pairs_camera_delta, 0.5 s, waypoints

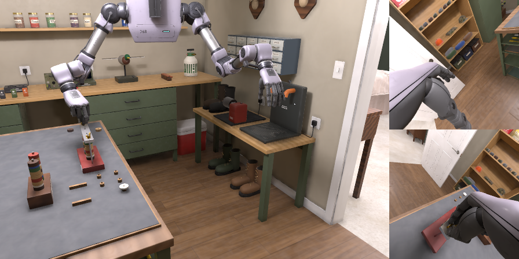R -484 -38 1245, 0 93 37, 76 25 -60, 10, tips 14 32 124, 21 54 125, 5 60 126, -11 40 66, -27 38 60. L 312 -128 1252, 0 93 36, -21 -35 91, 96, tips 15 12 123, 26 -105 124, 5 -106 125, -16 -106 122, -40 -102 103. Base. Camera 584, 0 -93 -36

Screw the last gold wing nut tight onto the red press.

R: position x=+1 y=+2 z=-4 rotation rx=-0.5 ry=+55.2 rz=+21.6 grip=-10 thumb thumb_x=+2 thumb_y=+16 thumb_z=-4 index index_x=+0 index_y=-6 index_z=-3 middle middle_x=+0 middle_y=-9 middle_z=-3 ring ring_x=+0 ring_y=+0 ring_z=-4 little little_x=+0 little_y=+0 little_z=-4 | L: position x=+0 y=+0 z=+0 | base forward=+0 left=+0 turn_left=+0.0
